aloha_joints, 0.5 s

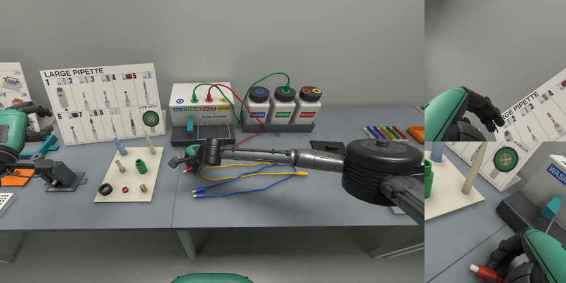R joints 68 19 -97 86 35 -48 67, 489 77 13, -4 12 -99, 92 40 1, 8, tips 15 37 123, 23 61 125, 6 60 123, -9 41 58, -21 40 52. L joints 18 108 -54 125 -49 -57 146, 473 453 255, 81 17 -57, -56 -11 -82, 23, tips 15 -28 124, 24 -65 125, 7 -66 125, -10 -41 66, -22 -40 59. Torso joints 309. Base. Head 0 43. Camera 109 0 565, 68 0 -73, 0 -100 0
[0.310, 1.891, -0.948, 2.185, -0.856, -0.989, 2.547, 0.24, 0.015, -0.028, 0.124, 0.024, -0.065, 0.125, 0.007, -0.066, 0.125, -0.010, -0.041, 0.066, -0.022, -0.040, 0.059, 1.191, 0.335, -1.690, 1.505, 0.602, -0.830, 1.166, 0.08, 0.015, 0.037, 0.123, 0.023, 0.061, 0.125, 0.006, 0.060, 0.123, -0.009, 0.041, 0.058, -0.021, 0.040, 0.052, 0.309, 0.000, 0.000, 0.000, 0.001, 0.756]

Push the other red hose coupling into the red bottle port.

[0.310, 1.891, -0.949, 2.185, -0.857, -0.990, 2.547, 0.24, 0.015, -0.028, 0.124, 0.024, -0.065, 0.126, 0.007, -0.066, 0.125, -0.010, -0.041, 0.066, -0.021, -0.039, 0.059, 1.284, 0.364, -1.706, 1.612, 0.622, -0.942, 1.158, 0.00, 0.017, 0.056, 0.116, 0.022, 0.049, 0.121, 0.005, 0.051, 0.120, -0.010, 0.043, 0.056, -0.021, 0.041, 0.052, 0.310, 0.000, 0.000, 0.000, 0.001, 0.755]
